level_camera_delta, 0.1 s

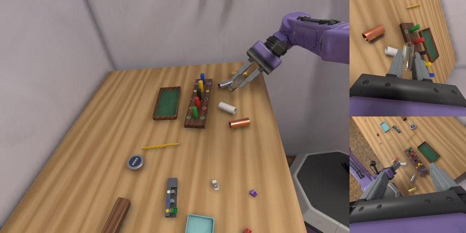R 146 96 747, -39 73 -56, -81 2 59, 94. L 143 401 568, -78 60 -20, -57 -53 63, 24. Camera 512, -11 67 73, 99 17 0

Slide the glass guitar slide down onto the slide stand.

R500500500 L486490500522494505492
